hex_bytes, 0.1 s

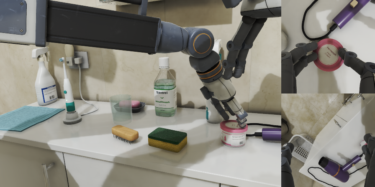R 187 80 346, 0 100 0, -36 0 93, 126, tips 0 -75 146, 12 74 147, -12 74 147. L 236 241 582, 48 85 20, 23 10 -97, 38, tips 0 28 145, 12 -28 146, -12 -28 146. Camera 315, -2 26 97, 100 7 0

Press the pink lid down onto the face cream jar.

8067FF7FD8008008000008008008008008008008008008007DB805833800800800BA28007ED7FE800819803800818803
